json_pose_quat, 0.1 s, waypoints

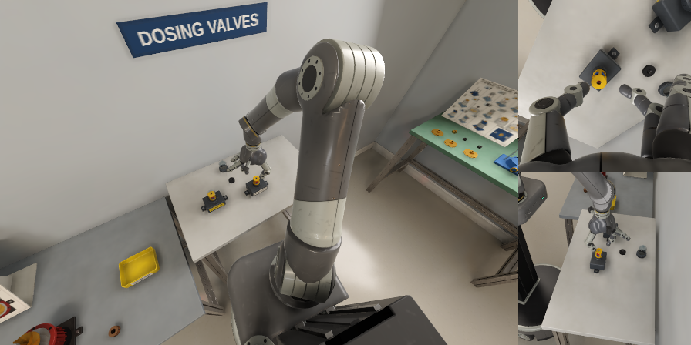R 521 -45 122, 1 0 -100, 67 74 1, 53, tips 0 -39 176, 30 118 163, 0 37 178, -30 123 158. Camera 8 129 816, 58 -22 -79, -36 -93 0
{"arm": {"position": [0.521, -0.045, 0.122], "rotation": [0.004, 0.357, 0.934, 0.003], "gripper": 0.053, "thumb": [0.000, -0.039, 0.176], "index": [0.030, 0.118, 0.163], "middle": [0.000, 0.037, 0.178], "ring": [-0.030, 0.123, 0.158]}}

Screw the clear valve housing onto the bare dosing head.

{"arm": {"position": [0.623, 0.023, 0.132], "rotation": [0.003, 0.161, 0.987, -0.002], "gripper": 0.054, "thumb": [0.000, -0.040, 0.176], "index": [0.030, 0.123, 0.158], "middle": [0.000, 0.038, 0.178], "ring": [-0.030, 0.124, 0.157]}}
